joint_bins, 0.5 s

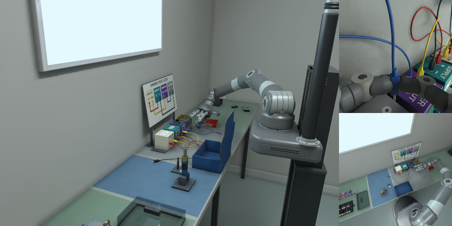R joints 76 80 45 56 -38 101 -160, 521 -389 855, 20 73 -66, 7 66 75, 5, tips 0 -16 156, 30 94 176, 0 12 159, -30 107 171. Torso joints 780. Base. Camera 135 1336 1506, 31 -90 -30, -94 -33 2

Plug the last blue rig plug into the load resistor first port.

117 139 125 106 125 139 126 0 128 128 128 128 128 128 128 128 128 128 128 128 128 128 128 128
